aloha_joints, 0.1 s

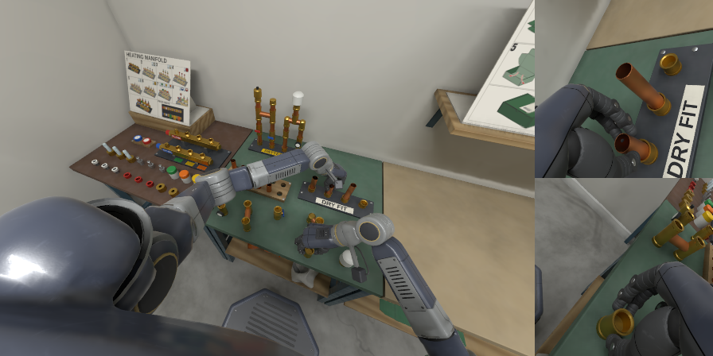R joints 53 31 -87 106 62 -83 -53, 329 -32 836, 0 0 -100, -14 99 0, 25, tips 15 27 124, 24 67 125, 6 67 125, -10 40 66, -21 39 59. L joints 10 58 -68 64 51 -55 2, 591 -51 869, 2 -1 -100, -70 71 -2, 15, tips 15 -32 124, 25 -62 125, 5 -63 125, -10 -42 56, -22 -41 51. Torso joints 589. Base. Head 22 51. Camera 104 28 1445, 59 24 -77, 37 -93 0
[0.175, 1.013, -1.186, 1.124, 0.885, -0.961, 0.029, 0.16, 0.015, -0.032, 0.124, 0.025, -0.062, 0.125, 0.005, -0.063, 0.125, -0.010, -0.042, 0.056, -0.022, -0.041, 0.051, 0.930, 0.532, -1.525, 1.844, 1.075, -1.442, -0.932, 0.26, 0.015, 0.027, 0.124, 0.024, 0.067, 0.125, 0.006, 0.067, 0.125, -0.010, 0.040, 0.066, -0.021, 0.039, 0.059, 0.589, 0.000, 0.000, 0.000, 0.381, 0.884]

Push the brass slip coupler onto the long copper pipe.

[0.175, 1.011, -1.186, 1.122, 0.885, -0.961, 0.029, 0.20, 0.015, -0.030, 0.123, 0.025, -0.065, 0.125, 0.005, -0.067, 0.125, -0.010, -0.042, 0.056, -0.022, -0.041, 0.051, 0.930, 0.533, -1.525, 1.844, 1.075, -1.442, -0.931, 0.21, 0.016, 0.035, 0.122, 0.023, 0.064, 0.124, 0.006, 0.065, 0.124, -0.010, 0.040, 0.064, -0.021, 0.039, 0.057, 0.589, 0.000, 0.000, 0.000, 0.380, 0.884]
